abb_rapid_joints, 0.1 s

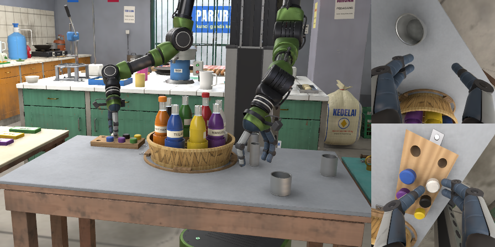R joints 37 4 66 43 -72 80, 427 -393 810, 0 0 -100, -67 -74 0, 32, tips 0 -25 146, 12 24 147, -12 24 146. L joints 13 17 58 34 -47 123, 597 290 858, 0 0 -100, 89 -45 0, 76, tips 0 47 146, 12 -46 147, -12 -46 147. Torso joints 816. Base. Camera 1627 663 1210, -84 -50 -23, -51 86 1
T_ROB_R: MoveAbsJ [37.2,4.2,65.7,42.7,-71.7,80.3], vmax, fine, tool0;
T_ROB_R: g_MoveTo 32.0;
T_ROB_R: Set_thumb [0.0,-25.1,145.6];
T_ROB_R: Set_index [11.5,24.1,146.7];
T_ROB_R: Set_middle [-11.5,24.0,146.4];
T_ROB_L: MoveAbsJ [12.6,16.6,58.0,33.9,-46.8,123.4], vmax, fine, tool0;
T_ROB_L: g_MoveTo 75.6;
T_ROB_L: Set_thumb [0.0,46.7,145.5];
T_ROB_L: Set_index [11.5,-46.0,146.7];
T_ROB_L: Set_middle [-11.5,-45.9,146.8];
Set_torso [815.8];
Set_base [0.0,0.0,0.0];

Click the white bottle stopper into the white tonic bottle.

T_ROB_R: MoveAbsJ [37.1,5.2,62.2,43.3,-69.8,78.4], vmax, fine, tool0;
T_ROB_R: g_MoveTo 24.3;
T_ROB_R: Set_thumb [0.0,-20.2,145.6];
T_ROB_R: Set_index [11.5,19.2,146.7];
T_ROB_R: Set_middle [-11.5,20.2,146.4];
T_ROB_L: g_MoveTo 75.7;
T_ROB_L: Set_thumb [0.0,47.0,145.5];
T_ROB_L: Set_index [11.5,-45.8,145.9];
T_ROB_L: Set_middle [-11.5,-46.6,146.8];
Set_base [0.0,-0.2,0.0];
